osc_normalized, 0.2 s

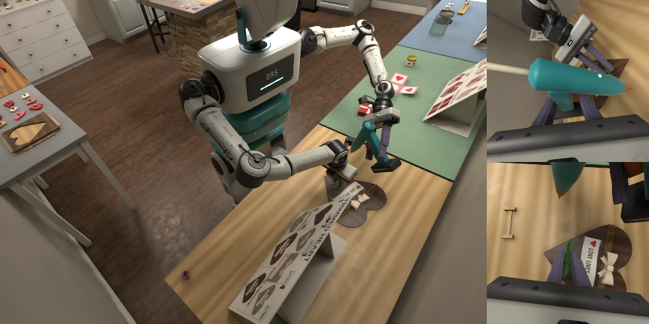R 411 119 32, -3 34 -94, 100 6 -1, 18. L 472 210 166, 50 -72 -48, -68 2 -74, 48. Base. Camera 731 -514 912, -56 35 -75, 61 79 -9

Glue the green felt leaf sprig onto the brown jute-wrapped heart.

[-0.003, 0.002, -0.049, 0.000, 0.000, 0.000, 0.76, 0.000, 0.000, 0.000, 0.000, 0.000, 0.000, 0.27, 0.000, 0.000, 0.000]
